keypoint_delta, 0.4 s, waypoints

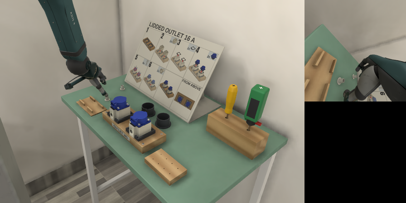R -189 551 961, 41 89 19, -19 -12 98, 41, tips 16 7 121, 15 82 117, 6 43 74. Base. Camera 608, 0 54 84, 100 -1 0

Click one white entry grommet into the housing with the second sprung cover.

R469551476560443570547454518t502518486i502488492m500500500 B500500500
